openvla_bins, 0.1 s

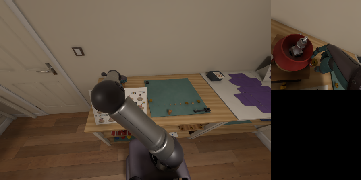R -129 -50 830, -1 64 76, 30 -73 62, 9, tips -1 30 125, 31 63 126, 7 45 69, -10 41 62, -22 41 56. Base. Camera 759, 0 -65 -76

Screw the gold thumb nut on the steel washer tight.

128 128 128 128 128 128 0 131 132 128 126 124 127 128 128 128 128 128 128 128 128 128 128 128 128
